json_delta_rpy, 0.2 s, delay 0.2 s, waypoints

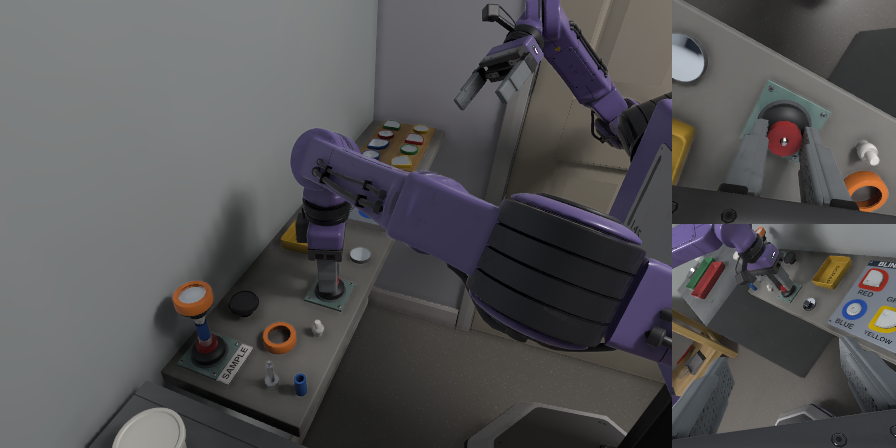R 354 -287 235, 47 73 -49, 61 -67 -43, 94. L 568 28 37, 0 0 -100, -14 99 0, 30. Base. Camera 436 521 518, 19 -78 -59, -97 -23 -1

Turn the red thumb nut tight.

{"right": {"position": {"x": -0.4, "y": 0.0, "z": 0.2}}, "left": {"position": {"x": -1.3, "y": -0.7, "z": 0.2}, "rotation": {"roll": -0.2, "pitch": 0.1, "yaw": -22.7}, "grip": 0.39}, "base": {"forward": 0.4, "left": 0.0, "turn_left": 0.0}}
